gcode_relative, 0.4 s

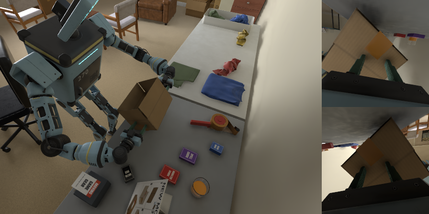R 538 -168 124, 3 99 -11, -99 2 -10, 56. L 550 125 129, -1 -100 -9, 100 -2 8, 57. Base. Camera 806 -591 905, -21 59 -78, 93 36 3

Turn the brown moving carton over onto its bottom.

T1 G91 G1 X3.8 Y0.0 Z-20.4 A0.6 B16.6 C-0.5 S55.8
T2 G91 G1 X4.8 Y-0.1 Z-20.7 A0.2 B16.5 C-0.1 S56.8
